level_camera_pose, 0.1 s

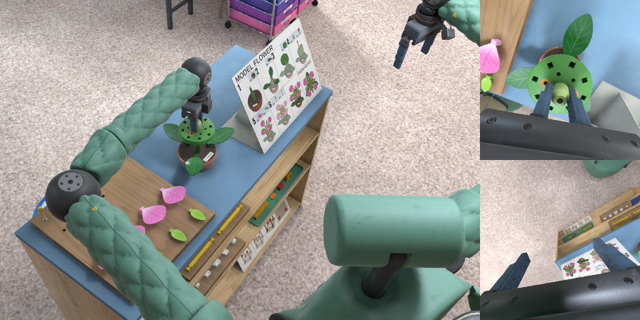R 536 864 1117, 0 100 0, -80 0 -60, 110. L -76 1119 1061, 0 100 0, 36 0 93, 26. Camera 1293, 4 77 64, 100 -5 0
R634716529500600500420500440110 L481780515500600500536500593026

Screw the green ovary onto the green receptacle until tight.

L481780515500600500537500593041
